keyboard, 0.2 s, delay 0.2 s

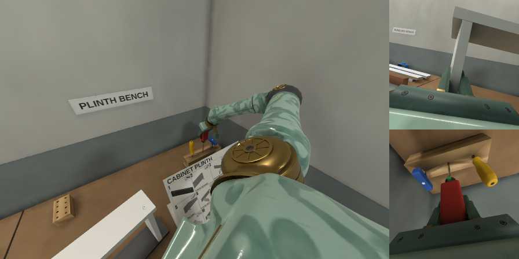R 53 478 663, -28 86 43, -85 -1 -53, 42. L -369 554 -26, -70 -38 60, 65 0 76, 18. Base. Head -63 34. Camera 699, 0 56 83, 100 0 0

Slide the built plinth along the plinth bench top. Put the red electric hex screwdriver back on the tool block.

R> w1 x10 L> x18
